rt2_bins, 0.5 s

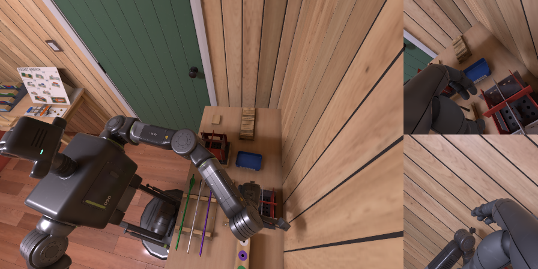R 410 -196 451, 17 98 11, 96 -19 19, 96, tips 15 -12 123, 21 106 124, 4 106 125, -13 107 122, -28 104 102. L 589 149 216, 2 7 -100, 11 -99 -7, 39, tips 15 -20 125, 24 -74 125, 6 -74 125, -10 -40 62, -22 -39 57. Base. Camera 590 -54 981, -32 47 -82, 93 33 -17

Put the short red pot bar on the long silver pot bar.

0 128 128 128 128 128 128 0 128 128 128 128 128 128 128 128 128 128 128 128 128 128 128 93 90 164 128 128 128 150 128 128 128 128 128 128 128 128 128 128 128 130 128 128 130 128 128 128
